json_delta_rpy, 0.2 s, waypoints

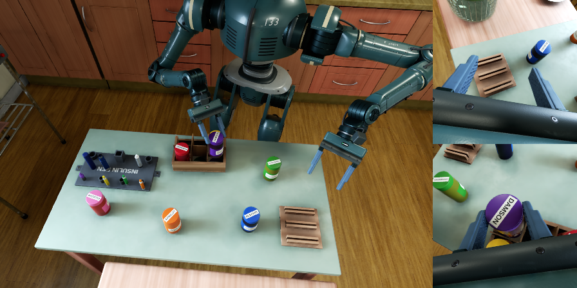R 396 1 164, 44 59 -67, 80 -59 1, 51. L 443 366 230, 75 -14 -64, -18 -98 0, 76. Base. Camera 934 245 909, -55 -24 -80, -42 91 1

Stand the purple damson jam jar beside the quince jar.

{"right": {"position": {"x": 0.0, "y": 0.0, "z": -21.0}, "rotation": {"roll": 0.2, "pitch": -0.1, "yaw": -0.2}, "grip": 0.38}, "left": {"position": {"x": 0.0, "y": 0.4, "z": 0.4}}, "base": {"forward": -0.1, "left": -0.2, "turn_left": 0.0}}
